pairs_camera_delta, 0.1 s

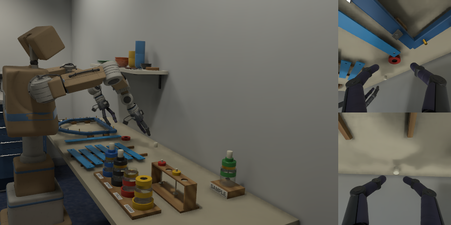R -128 112 1763, 42 81 41, -49 -18 85, 38, tips 0 -28 146, 0 27 146. L -354 60 1954, 47 88 2, 26 -16 95, 72, tips 0 44 146, 0 -44 146. Base. Camera 527, 4 -98 -18

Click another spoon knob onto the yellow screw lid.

R: position x=+19 y=+20 z=+19 thumb thumb_x=+0 thumb_y=+0 thumb_z=-1 index index_x=+0 index_y=+1 index_z=+0 | L: position x=+0 y=+0 z=+0 thumb thumb_x=+0 thumb_y=+0 thumb_z=+0 index index_x=+0 index_y=+0 index_z=+0 | base forward=+0 left=+0 turn_left=+0.0
